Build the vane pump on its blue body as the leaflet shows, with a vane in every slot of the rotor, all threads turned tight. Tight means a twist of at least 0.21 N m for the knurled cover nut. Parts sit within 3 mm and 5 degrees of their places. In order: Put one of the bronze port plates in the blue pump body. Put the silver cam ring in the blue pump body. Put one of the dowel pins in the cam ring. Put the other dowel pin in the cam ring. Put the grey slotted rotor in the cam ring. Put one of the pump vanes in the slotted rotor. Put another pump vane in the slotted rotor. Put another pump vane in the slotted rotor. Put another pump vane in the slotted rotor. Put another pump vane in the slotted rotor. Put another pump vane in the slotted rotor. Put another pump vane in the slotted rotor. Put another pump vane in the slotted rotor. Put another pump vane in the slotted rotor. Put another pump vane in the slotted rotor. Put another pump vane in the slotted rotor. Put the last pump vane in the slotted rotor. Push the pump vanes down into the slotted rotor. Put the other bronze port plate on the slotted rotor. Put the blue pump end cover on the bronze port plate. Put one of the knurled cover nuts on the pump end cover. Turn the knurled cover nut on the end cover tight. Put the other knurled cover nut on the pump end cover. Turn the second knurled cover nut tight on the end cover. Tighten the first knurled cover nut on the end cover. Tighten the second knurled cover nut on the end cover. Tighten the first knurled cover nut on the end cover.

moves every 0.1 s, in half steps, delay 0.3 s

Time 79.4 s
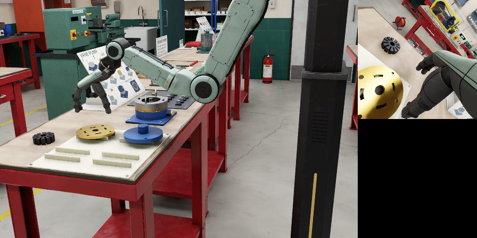C518 R418604603502599512404498527105t520494649i531618650m508618650r487548580e527577571

R404520450492498503500
R410520452492500505500
R425520462492500503500
R442518471494498503500
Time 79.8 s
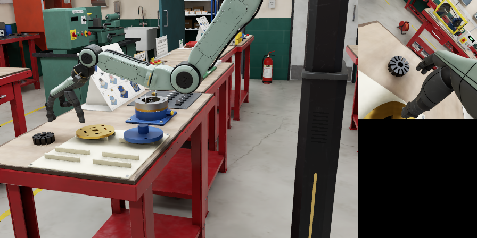C518 R399608592502600506403500526105t520494649i531618650m508618650r487548580e511568569

R463514483
R483512493
R494508498
R498502500
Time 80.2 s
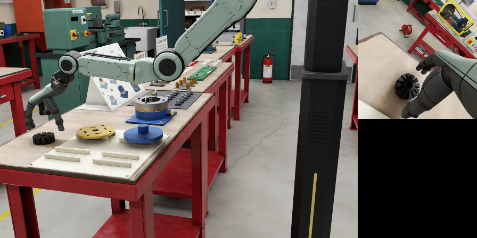C518 R381613582501600500403501525105t520494649i531618650m508618650r487548580e497557568

hold
hold
R500502502500506500500t500501500m500499500
R500504500500512500500t500504500i500496500m500495500
R500508498500514500500t500504500m500495500
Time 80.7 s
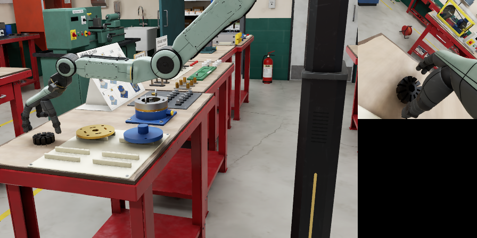C518 R379614581500600500403500525105t520494649i531618650m508618650r487548580e495555568

R500514500500514500500t500504500i500496500m500495500
R500520500500510500500t500504500i500496500m500495500
R500522500t500504500i500496500m500495500
R500518500t500504500i500496500m500495500
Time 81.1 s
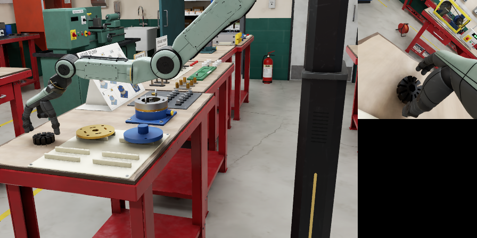C518 R379615581500600500405500530100t520497649i531616650m508615650r487548580e495555567

R500510500t500504500i500496500m500495500
R502504500t500504500i500496500m500495500
R502502500t500503500i500496500m500495500
Rt500504500i500496500m500495500
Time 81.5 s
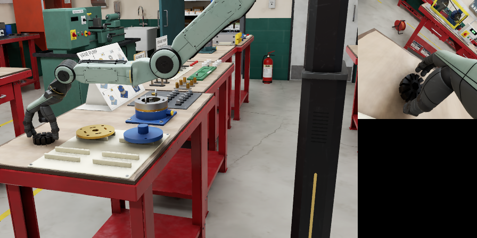C518 R379620581500600500407500536088t520502649i530610650m508608650r487548580e494554566

Ri500496500m500495500
Rt500504500i500496500m500495500
Rt500504500i500496500m501500500
Ri500496500
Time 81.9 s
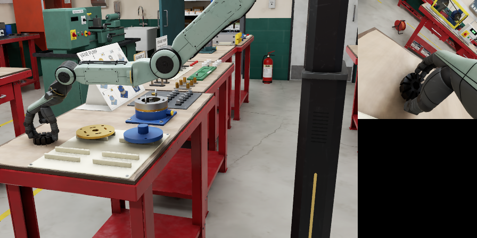C518 R379620581500600500407500536079t520506649i530606650m508603650r487548580e494554566

Rt500499500i500496500m500501500
R500496500t500504500i500498500m500497500r500500499
R500492500t500515499i500493500m500491499r500500497
R500488500t501527497i499488499m500487498r500500496
R500482500t501529496i499486498m499486497r500500496
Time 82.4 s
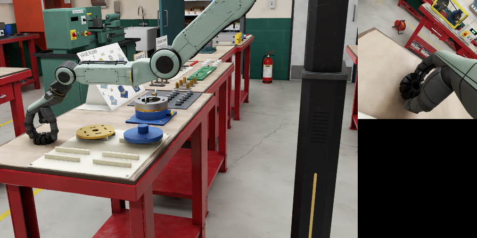C518 R379620581500600500407500536073t520509649i531601650m508601650r487548580e494554566

R498480500t502530496i499484498m499484497r500500496
R500484500r500500497
R500486500r500500497
Rm500485497r500501497
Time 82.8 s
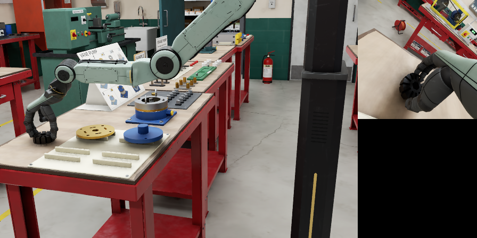C518 R379619581500600500407500536069t520512649i531600650m508600650r487549576e495555566

hold
Rr500501497
hold
Rr500501497
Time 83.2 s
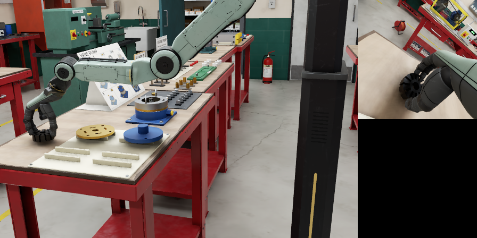C518 R379617581500600500407500536068t520512649i531599650m508599650r487549571e495555566

R502494500
hold
hold
R502490500r500501500
R506484504500502500500
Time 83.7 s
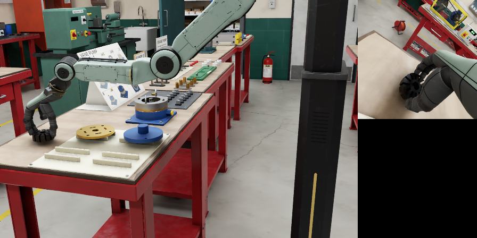C518 R379617581500600500407500536068t520512649i531599650m508599650r486550568e495555566

R519476512500504500500
R532470521500506500500
R550462532500508500500
R563456543500510500500
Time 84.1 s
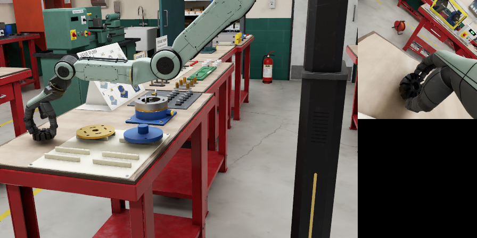C518 R379616582500600500407500536068t520512649i531599650m508599650r486551568e495555566

R578458551498512500500
R588462557498514498500
R591464560500516498500
R591464562500516498500
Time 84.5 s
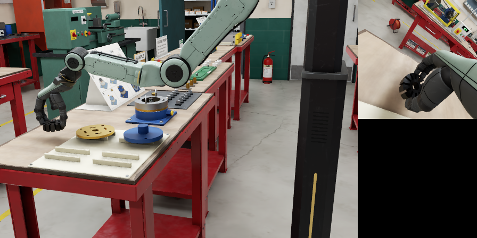C518 R389608588499600500409499542068t520512649i531599650m508599650r486551568e504563568

R593466562500516498500
R591468562500516496500
R591468562500516496500
R591466562500514498500
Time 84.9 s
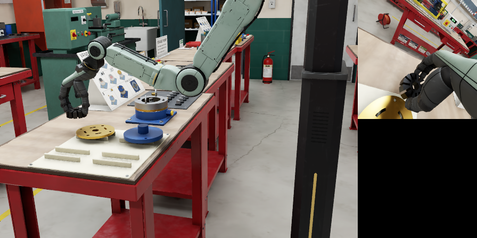C518 R409601601499600499415499552068t520512649i531599650m508599650r486551568e517571571

R593468562500514498500
R593468562500516498500
R593468564500516498500
R593470564500516498500
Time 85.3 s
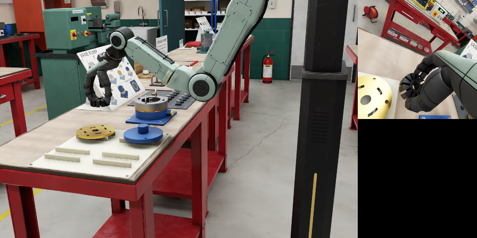C518 R429594615499600499421499562068t520512649i531599650m508599650r486551568e528576574

R593474562500516496500
R591480562500516496500
R584492557500514498500
R574506550500514498500
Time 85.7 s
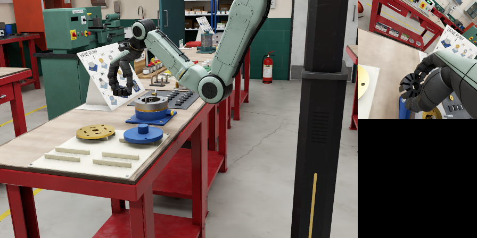C518 R449587629499600499429499570068t520512649i531599650m508599650r486551568e536579576

R559518539500510498500
R542526528500506498500
R523528514500504498500
R510524505
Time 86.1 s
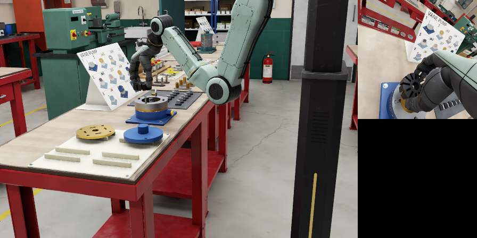C518 R467586641499600499437500578068t520512649i531599650m508599650r486551568e543581578

R504516502502502500500
R500508500
hold
hold
